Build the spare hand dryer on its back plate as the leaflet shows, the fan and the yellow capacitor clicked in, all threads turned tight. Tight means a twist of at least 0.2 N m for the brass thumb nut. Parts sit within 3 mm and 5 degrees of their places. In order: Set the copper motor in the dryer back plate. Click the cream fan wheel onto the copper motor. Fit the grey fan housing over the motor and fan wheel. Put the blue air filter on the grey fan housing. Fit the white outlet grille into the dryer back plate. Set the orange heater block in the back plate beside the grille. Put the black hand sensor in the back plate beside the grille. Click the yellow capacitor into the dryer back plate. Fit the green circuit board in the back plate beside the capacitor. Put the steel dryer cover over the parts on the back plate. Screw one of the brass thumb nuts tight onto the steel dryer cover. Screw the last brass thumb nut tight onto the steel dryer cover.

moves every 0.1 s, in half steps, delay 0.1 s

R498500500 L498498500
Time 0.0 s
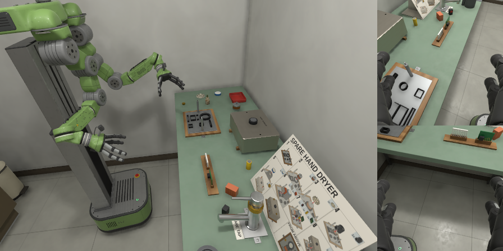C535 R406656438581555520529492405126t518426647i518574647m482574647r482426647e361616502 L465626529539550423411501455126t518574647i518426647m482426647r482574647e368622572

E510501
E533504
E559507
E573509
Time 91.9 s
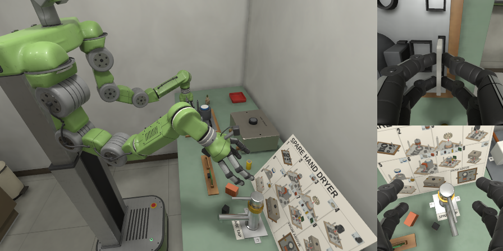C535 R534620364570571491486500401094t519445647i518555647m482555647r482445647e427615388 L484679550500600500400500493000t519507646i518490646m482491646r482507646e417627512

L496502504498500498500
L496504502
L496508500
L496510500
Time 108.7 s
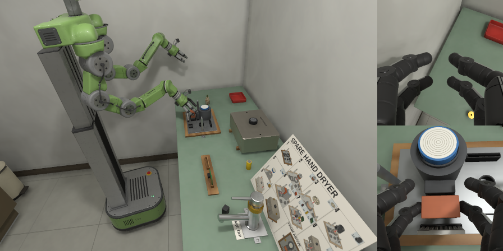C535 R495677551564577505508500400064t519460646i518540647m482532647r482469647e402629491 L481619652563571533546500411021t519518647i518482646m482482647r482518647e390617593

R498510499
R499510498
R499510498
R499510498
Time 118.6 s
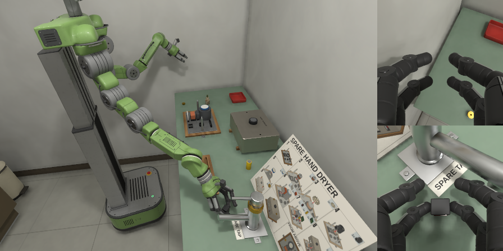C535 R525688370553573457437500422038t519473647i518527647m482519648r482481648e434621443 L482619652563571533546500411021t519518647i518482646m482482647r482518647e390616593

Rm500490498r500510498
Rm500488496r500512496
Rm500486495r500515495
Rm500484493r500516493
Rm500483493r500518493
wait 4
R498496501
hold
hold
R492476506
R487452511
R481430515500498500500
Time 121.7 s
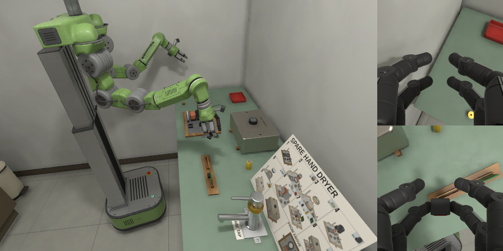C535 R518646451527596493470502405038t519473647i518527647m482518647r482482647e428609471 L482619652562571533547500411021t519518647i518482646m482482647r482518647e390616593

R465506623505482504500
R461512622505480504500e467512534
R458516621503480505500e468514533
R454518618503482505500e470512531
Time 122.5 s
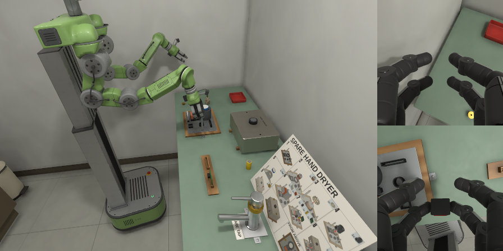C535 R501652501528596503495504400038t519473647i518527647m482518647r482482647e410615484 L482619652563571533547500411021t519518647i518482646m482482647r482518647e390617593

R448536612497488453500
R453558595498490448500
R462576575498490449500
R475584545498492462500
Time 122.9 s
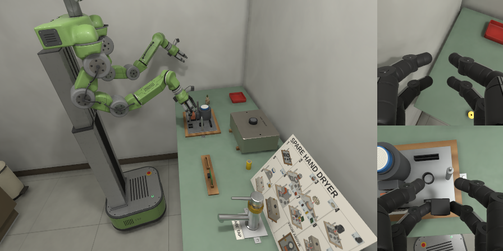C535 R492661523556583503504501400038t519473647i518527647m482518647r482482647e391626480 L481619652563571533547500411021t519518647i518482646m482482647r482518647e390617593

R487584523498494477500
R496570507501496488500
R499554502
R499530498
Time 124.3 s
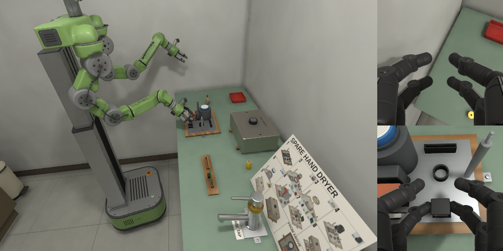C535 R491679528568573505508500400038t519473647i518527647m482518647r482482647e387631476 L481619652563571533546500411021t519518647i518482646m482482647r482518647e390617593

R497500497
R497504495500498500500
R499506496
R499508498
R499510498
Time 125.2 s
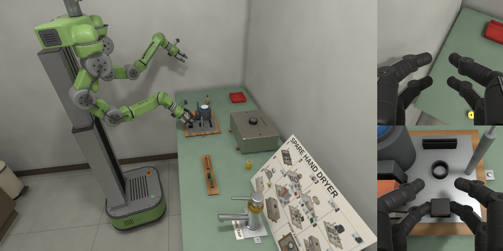C535 R491683527568573506509500400038t519473647i518527647m482518647r482482647e387632476 L481619652563571533546500411021t519518647i518482646m482482647r482518647e390617593

R499508498
R499506498
hold
hold
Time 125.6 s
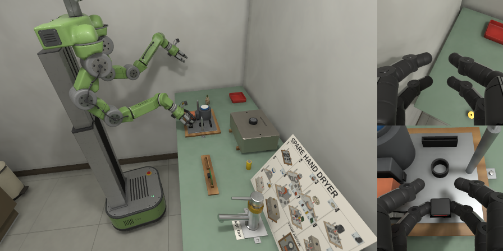C535 R491684527568573506509500400038t519473647i518527647m482518647r482482647e387632476 L481619652563571533546500411021t519518647i518482646m482482647r482518647e390617593

hold
Rm500498500r500502500
Rm500499500r500501500
Rt500499500m500500499r500499500
Rt500498500i500502500m500501500
Rm500501500r500499500
Rt500501500i500501500
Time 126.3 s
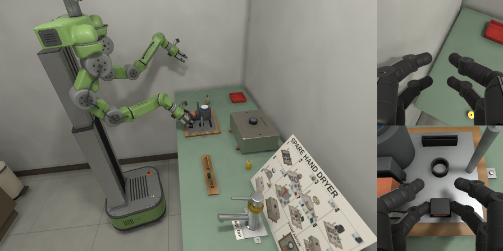C535 R491685527568573506509500400039t519472647i518527647m482520647r482480648e387632476 L481619652563571533546500411021t519518647i518482646m482482647r482518647e390617593

Rt500503500i500498500
Ri500498500
R498498499
hold
R498498499
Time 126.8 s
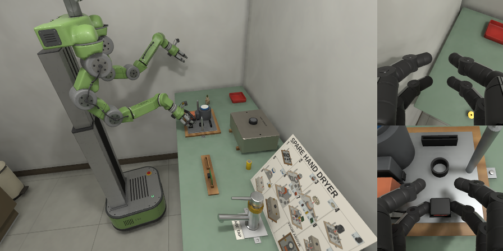C535 R491685527568573506509500400036t519474647i518526647m482521647r482479648e387632476 L481619652563571533546500411021t519518647i518482646m482482647r482518647e390617593

R498490499
R498482499
R499472498
R499464498
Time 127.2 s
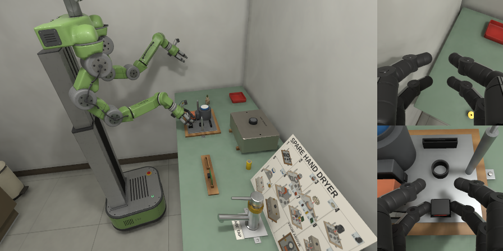C535 R490682527568573506509500400036t519474647i518526647m482521647r482479648e387632476 L482619652563571533546500411021t519518647i518482646m482482647r482518647e390617593

R498460499
R498464499m500502500r500498500
R498478499m500506499r500494499
Rr500495499
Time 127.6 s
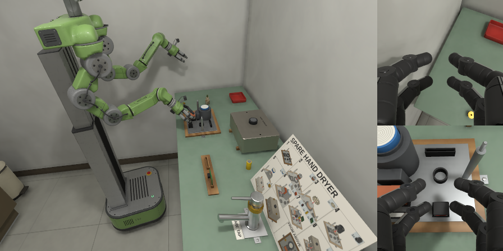C535 R490675527568573506509500400036t519474647i518526647m482523647r482477647e387630476 L481619652563571533546500411021t519518647i518482646m482482647r482518647e390617593

R501498498
Rm500501500
R499496498
R502482492499500502500
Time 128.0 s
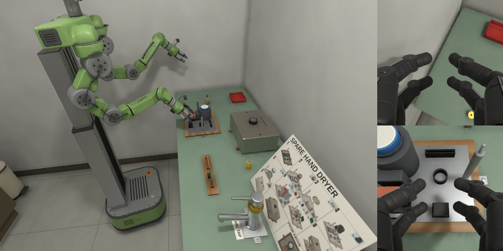C535 R491674527568573506509500400036t519474647i518526647m482526646r482474647e387630476 L482619652563571533546500411021t519518647i518482646m482482647r482518647e390617593

R511466484
R522456473500500506500
R532450459500500515500
R542442445501500527500
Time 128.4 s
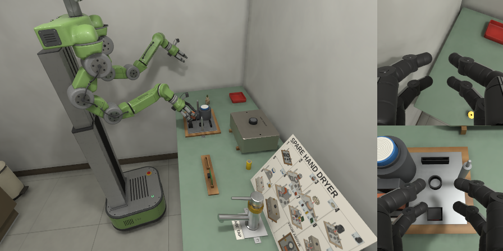C535 R495666522564577506509500400036t519474647i518526647m482526646r482474647e390628478 L481619652563571533546500411021t519518647i518482646m482482647r482518647e390617593

R551436437502500538500
R556430433500500546500
R559426429497500547500
R558424427496500536500
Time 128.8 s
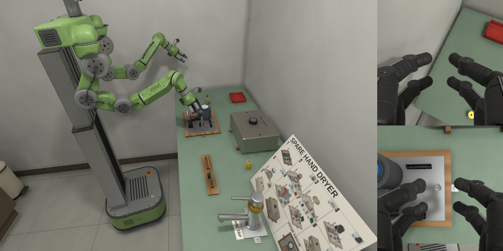C535 R504655510542591506509503400036t519474647i518526647m482526646r482474647e404621483 L481619652563571533546500411021t519518647i518482646m482482647r482518647e390617593

R554424426496500520500
R550428427498502493500
R548428426499502466500
R545432428499502452500
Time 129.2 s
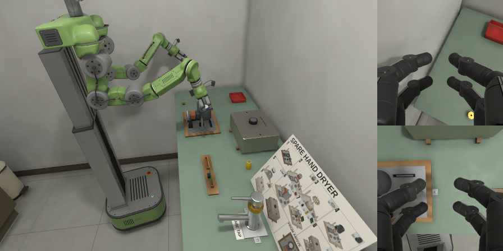C535 R517640495536593505508502400036t519474647i518526647m482526646r482474647e422609483 L482619652563571533546500411021t519518647i518482646m482482647r482518647e390617593

R545434430500502450500
R545438436500502456500
R543446444502502465500
R538454453502502478500
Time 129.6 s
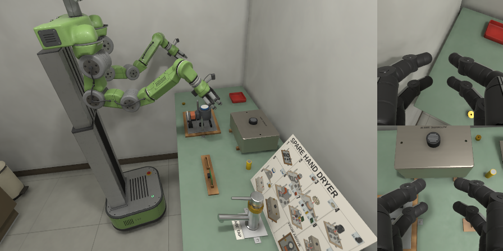C535 R528624479566575505507500400036t519474647i518526647m482526646r482474647e419613478 L481619652563571533546500411021t519518647i518482646m482482647r482518647e390617593

R529462463501500488500
R515476477500500494500
hold
R496496499
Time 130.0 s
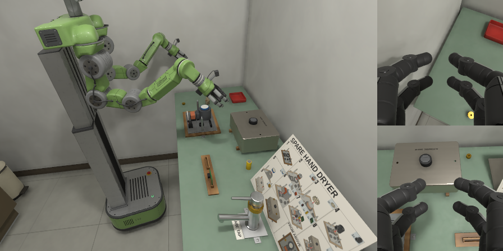C535 R533619474570571505507500400036t519474647i518526647m482526646r482474647e422612476 L482619652563571533546500411021t519518647i518482646m482482647r482518647e390617593

hold
hold
B501496499
R498500499 B502490498
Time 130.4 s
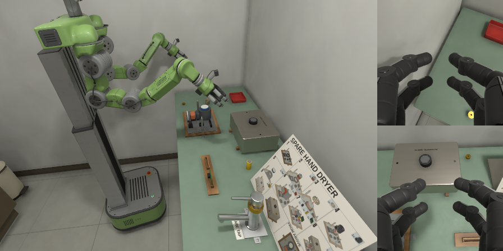C535 R533619474570571505507500400036t519474647i518526647m482526646r482474647e422612476 L482619652563571533546500411021t519518647i518482646m482482647r482518647e390617593

B504482496
B506474494
B508467493
B509460491
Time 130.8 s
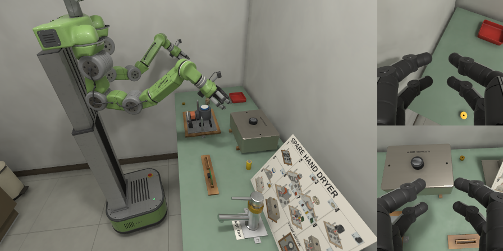C535 R536619465570571503505499400036t519474647i518526647m482526646r482474647e425612469 L487619644563571532545499411021t519518647i518482646m482482647r482518647e394617587

B511454490
B512449489
B513445488
B513441486
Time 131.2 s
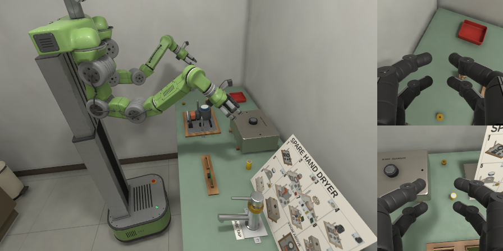C535 R544619441570571502503500400036t519474647i518526647m482526646r482474647e432612451 L501619621564571530543500410021t519518647i518482646m482482647r482518647e405617569

B514437485
B515434485
B515433485
B515432485
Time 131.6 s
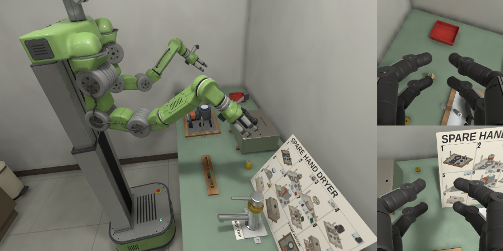C535 R555619405570571498498500400036t519474647i518526647m482526646r482474647e444612417 L520619586565571527538500408021t519518647i518482646m482482647r482518647e424617536

B515432485
B515433485
B515435485
B514438486
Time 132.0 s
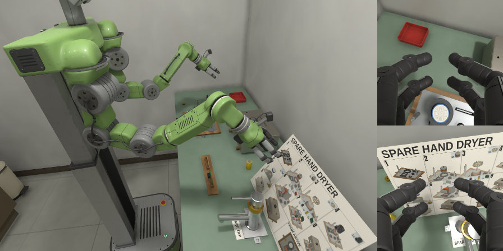C535 R563619370570571495493500400036t519474647i518526647m482526646r482474647e453612387 L537619553566571524534500406021t519518647i518482646m482482647r482518647e438617508

B513441487
B512446488
B512450489
B510456490
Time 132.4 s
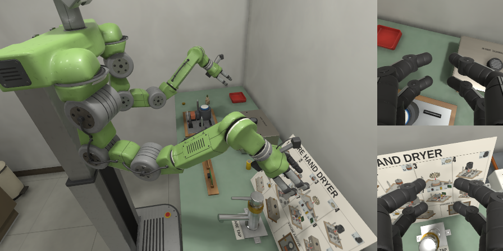C535 R568619344570571493490500400036t519474647i518526647m482526646r482474647e458612368 L548619528567571522531500405021t519518647i518482646m482482647r482518647e446617489

B509462491
B507469493
B506476495
B504484496
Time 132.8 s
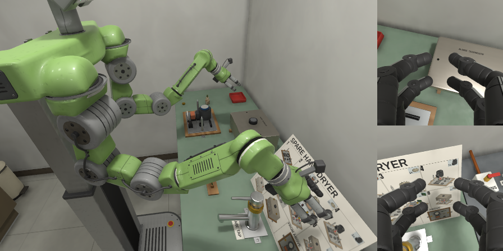C535 R572619324570571491488500401036t519474647i518526647m482526646r482474647e463612348 L556619509568571520529500404021t519518647i518482646m482482647r482518647e454617469

B502491498
hold
hold
hold
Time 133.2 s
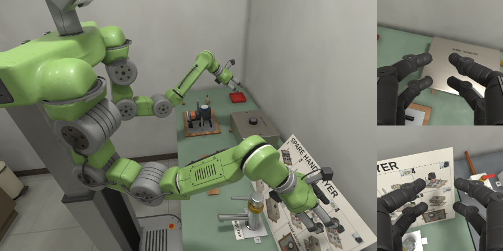C535 R572619322570571491487500401036t519474647i518526647m482526646r482474647e464612346 L557619506568571520528500404021t519518647i518482646m482482647r482518647e455617467

hold
hold
hold
L496508480500500504500t500506500i500495500m500494500r500506500
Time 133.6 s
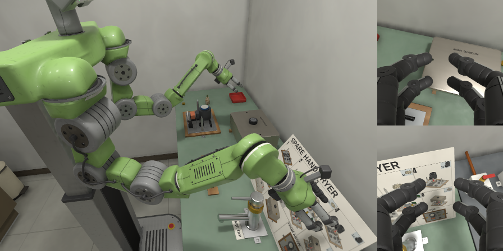C535 R572619322570571491487500401036t519474647i518526647m482526646r482474647e464612346 L557619507568571520528500404021t519518647i518482646m482482647r482518647e455617467

L493520459499502508500t500509500i500491500m500491500r500509500
L493532441497504518500
L494538427494504530500
L495548411489506541500
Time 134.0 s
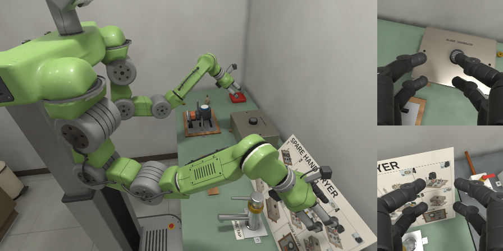C535 R572619322570571491487500401036t519474647i518526647m482526646r482474647e464612346 L556624497561577518527501404037t519527647i518474646m482474647r482526647e455617464

L494554399486510549500
L492556395486512547500
L490558393489514537500
L488560391492514519500
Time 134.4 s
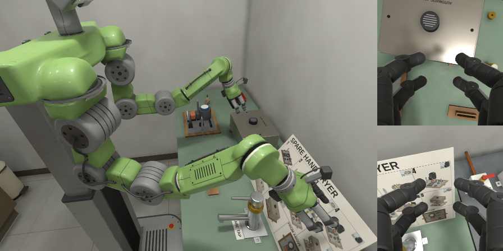C535 R572619322570571491487500401036t519474647i518526647m482526646r482474647e464612346 L554636476534594507520500402039t519527647i518473646m482473647r482527647e462609460

Re502498500 L486562391496512504500e483534467
L484562390499512492500
L484560390501512486500
L486560395503512486500
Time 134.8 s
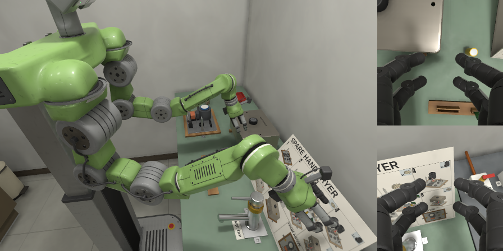C535 R572619322570571491487500401036t519474647i518526647m482526646r482474647e463612346 L552650452532595503511499401039t519527647i518473646m482473647r482527647e459614453

L488560399503510490500
L490558417500508496500
L493556437
L495554465498502500500
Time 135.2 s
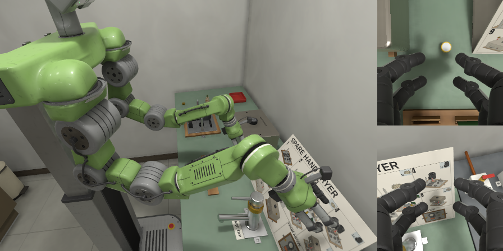C535 R572619322570571491487500401036t519474647i518526647m482526646r482474647e464612346 L550662433537593503504501400039t519527647i518473646m482473647r482527647e453621447

L495546488498502500500
L496526500
hold
hold
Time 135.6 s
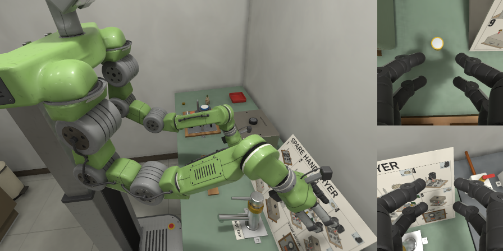C535 R572619322570571491487500401036t519474647i518526647m482526646r482474647e464612346 L549670430537593501503500400039t519527647i518473646m482473647r482527647e452624447

hold
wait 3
L498498504
hold
hold
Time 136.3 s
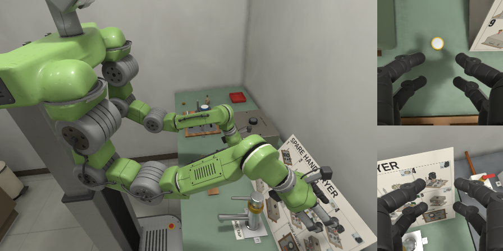C535 R572619322570571491487500401036t519474647i518526647m482526646r482474647e464612346 L549670430537593501503500400039t519527647i518473646m482473647r482527647e452624447

hold
L510508503499500510500
L522518506500500522500
L526520504500500528500
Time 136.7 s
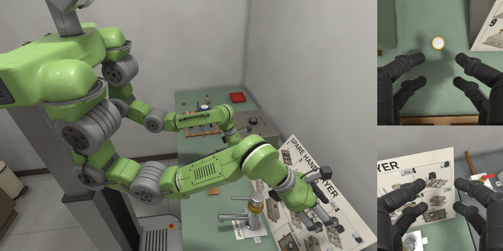C535 R572619322570571491487500401036t519474647i518526647m482526646r482474647e464612346 L551671430533594501503500400039t519527647i518473646m482473647r482527647e458622446

L524518504500500530500
L518518505498500528500
L514518505498500526500
L510520505498500524500
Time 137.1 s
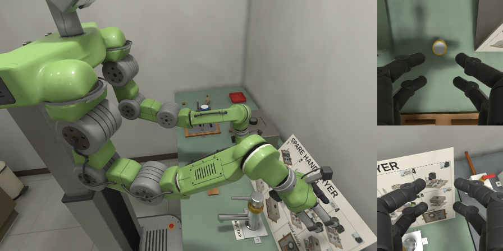C535 R572619322570571491487500401036t519474647i518526647m482526646r482474647e464612346 L555676431515599501503500400039t519527647i518473646m482473647r482527647e469616445

L508522503500500520500
L504526502
L502528500500500504500
L498528502
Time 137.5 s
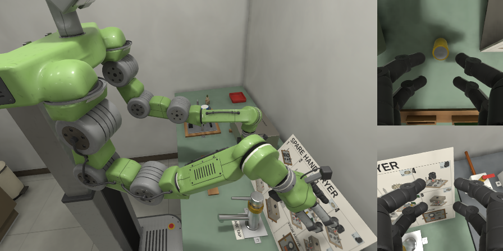C535 R572619322570571491487500401036t519474647i518526647m482526646r482474647e463612346 L557682431500600501503501400039t519527647i518473646m482473647r482527647e481611444

L498522502
L496518502
L498512500
L498506500
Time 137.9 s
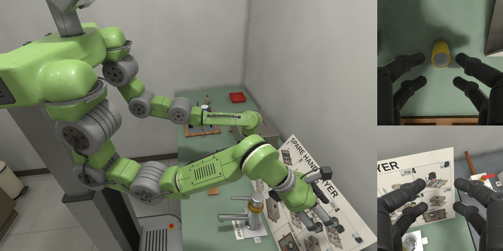C535 R572619322570571491487500401036t519474647i518526647m482526646r482474647e463612346 L557686431499600500503500400039t519527647i518473646m482473647r482527647e481612444

hold
hold
hold
Lt500495500i500504500m500505500r500495500
hold
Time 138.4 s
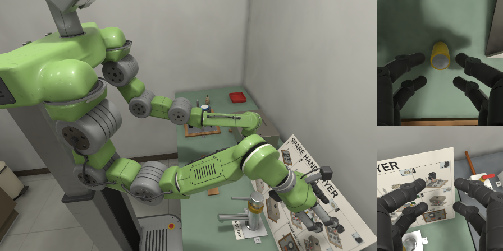C535 R572619322570571491487500401036t519474647i518526647m482526646r482474647e463612346 L557687431500600500503500400038t519527647i518473646m482473647r482527647e481613444

Lt500495500i500504500m500505500r500495500
Lt500495500i500504500m500505500r500495500
Lt500495500i500504500m500505500r500495500
Lt500495500i500504500m500505500r500495500
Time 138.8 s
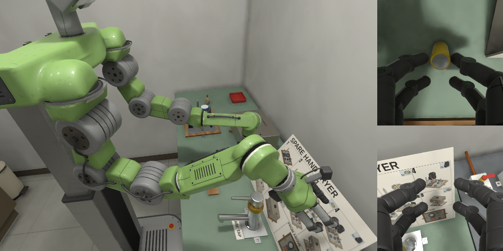C535 R572619322570571491487500401036t519474647i518526647m482526646r482474647e463612346 L557687431500600500503500400026t519520647i518478646m482480647r482520647e481613444

Lt500495500i500504500m500505500r500495500
Lt499500500i500499500m500505500r500495500
Lm500505500r500495500
L498500502t500500499m500505500r500495500
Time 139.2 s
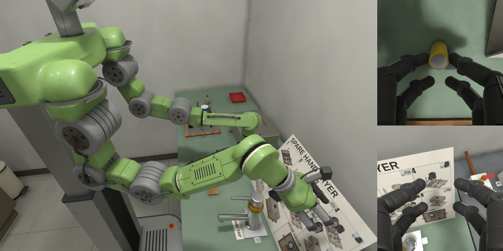C535 R572619322570571491487500401036t519474647i518526647m482526646r482474647e463612346 L557687431500600500503500400024t518518647i518478647m482486647r482515647e481613444

Lm500505500r500495500
Lm500505500r500494500
Lm500505500r500494500
Lr500497500
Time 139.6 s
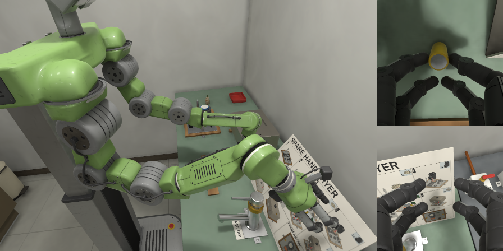C535 R572619322570571491487500401036t519474647i518526647m482526646r482474647e463612346 L557687431500600500503500400024t518518646i518478646m482492647r482508647e481613444

Lt500486494i500521492m500519489r500481489
Lt500472485i500540479m500536473r500464473
Lt500464477i500549465m500545458r500455458
Li500548466m500544460r500456460
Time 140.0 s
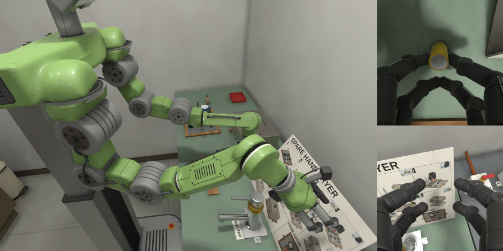C535 R572619322570571491487500401036t519474647i518526647m482526646r482474647e463612346 L557687431500600500503500400018t518515645i518481645m482496645r482505645e481613444

Li500548466
Lm500543461
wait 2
L498476502
L496454502
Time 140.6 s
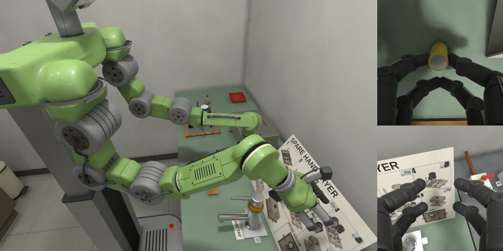C535 R572619322570571491487500401036t519474647i518526647m482526646r482474647e463612346 L557687431500600500503500400018t518514645i518481645m482496645r482504645e481613444

L496432504
L491420509500502496500e488486505
L486404523499508490500e467494513
L475398540497510484500
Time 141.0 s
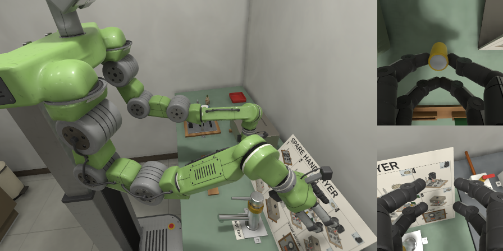C535 R572619322570571491487500401036t519474647i518526647m482526646r482474647e463612346 L556675432501600500503500400018t518514645i518481645m482496645r482504645e479610444

L463404561498512478500
L452420580502514476500
L444438596506516478500
L442452602507516485500
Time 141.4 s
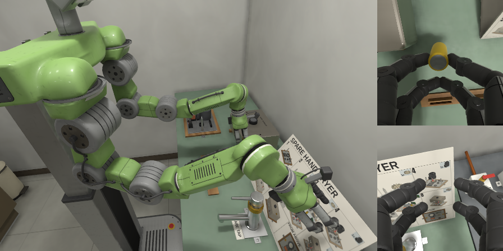C535 R572619322570571491487500401036t519474647i518526647m482526646r482474647e463611346 L550655443517599499494500400018t518514645i518481645m482496645r482504645e464611450

L442462606508518495500
L444470606510518503500e466502525
L443478610512518505500
L441484612511520507500
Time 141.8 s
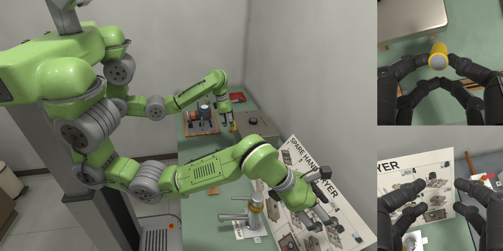C535 R572619322570571491487500401036t519474647i518526647m482526646r482474647e463612346 L538647465523597502482506402018t518514645i518481645m482496645r482504645e452613456

L437490611511520507500
L437498611511518507500
L437506609512518505500
L439514610511518507500
